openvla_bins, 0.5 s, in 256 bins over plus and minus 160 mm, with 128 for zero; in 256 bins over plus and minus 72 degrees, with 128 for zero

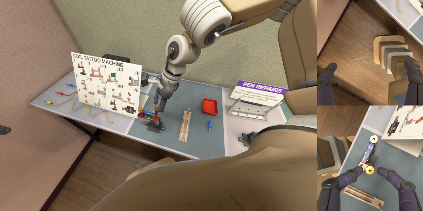R -8 0 444, -30 59 75, -10 -80 59, 26, tips 0 -22 146, 0 21 147. L -376 70 186, 0 59 81, 92 -31 23, 126, tips 0 75 146, 0 -74 147. Base. Camera 1357, 0 -59 -81

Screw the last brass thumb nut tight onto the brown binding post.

125 128 127 131 149 112 53 128 128 128 128 128 128 127 129 128 128 128 128 255 128 128 128 128 128 128 128 128 128
